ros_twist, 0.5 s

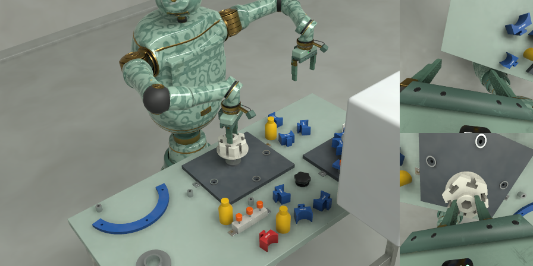R 390 -89 121, -2 -1 -100, 39 -92 0, 38. L 331 410 149, 0 -1 -100, 0 -100 1, 110. Base. Camera 1456 -1113 1244, -62 51 -59, 68 73 -8

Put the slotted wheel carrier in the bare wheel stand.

right_twist: {linear: {x: 0.000, y: 0.000, z: -0.024}, angular: {x: 0.00, y: 0.00, z: 0.00}}
right_gripper: {position: 0.027}
left_twist: {linear: {x: 0.000, y: 0.000, z: 0.000}, angular: {x: 0.00, y: 0.00, z: 0.00}}
left_gripper: {position: 0.110}
cmd_vel: {linear: {x: 0.000, y: 0.000}, angular: {z: 0.000}}
